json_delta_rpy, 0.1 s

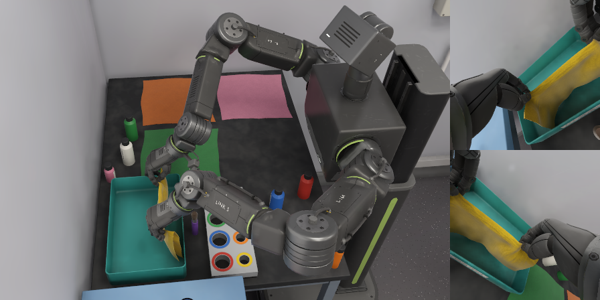R 562 47 130, 0 0 -100, 100 0 0, 0, tips 12 46 99, 20 49 106, 3 50 106, -11 42 102, -23 43 92. L 562 202 128, 0 0 -100, -100 -1 0, 0, tips 16 -43 100, 18 -52 106, 4 -38 104, -10 -39 103, -23 -40 92. Base. Camera 505 853 1107, -10 -68 -73, -99 12 3

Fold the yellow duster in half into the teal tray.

{"right": {"position": {"x": 4.0, "y": -0.6, "z": -3.1}}, "left": {"position": {"x": 4.7, "y": 0.1, "z": -3.7}}}
